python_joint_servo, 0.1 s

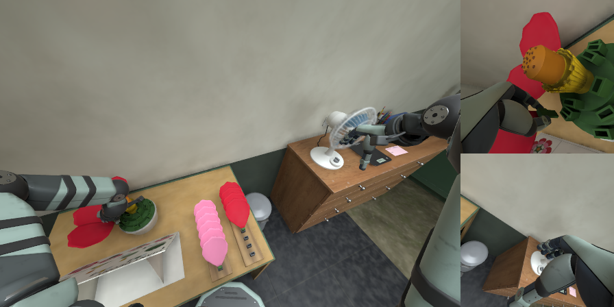R joints 161 -16 -55 114 -55 -20 -5, 454 -331 521, 0 0 -100, 100 0 0, 81, tips 13 -10 103, 18 89 104, 3 90 105, -11 90 102. L joints 117 51 18 107 64 27 24, 373 494 171, -21 10 -97, -40 -92 -1, 3, tips 13 -30 104, 13 -53 105, 6 -38 52, -8 -36 47. Torso joints 840. Base. Camera 136 4 826, 71 2 -71, 3 -100 0
right.servo_j([2.802, -0.274, -0.964, 1.989, -0.961, -0.349, -0.079])
right.gripper.move(0.081)
right.move_thumb(0.013, -0.010, 0.103)
right.move_index(0.018, 0.089, 0.104)
right.move_middle(0.003, 0.090, 0.105)
right.move_ring(-0.011, 0.090, 0.102)
left.servo_j([2.037, 0.885, 0.308, 1.866, 1.117, 0.464, 0.427])
left.gripper.move(0.003)
left.move_thumb(0.013, -0.030, 0.104)
left.move_index(0.013, -0.053, 0.105)
left.move_middle(0.006, -0.038, 0.052)
left.move_ring(-0.008, -0.036, 0.047)
torso.move(0.840)
base.move(0.000, 0.000, 0.000)

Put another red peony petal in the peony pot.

left.gripper.move(0.000)
left.move_thumb(0.014, -0.043, 0.099)
left.move_index(0.015, -0.039, 0.100)
left.move_ring(-0.008, -0.035, 0.048)
